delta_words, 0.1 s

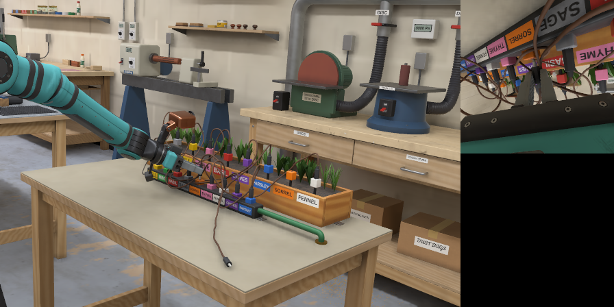R -76 420 1614, 89 38 26, -28 0 96, 13. Camera 505, 1 22 98, 100 -6 0

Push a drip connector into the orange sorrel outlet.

R right 2 near 2 tipnear 1 cw 1 tipleft 1 close 12
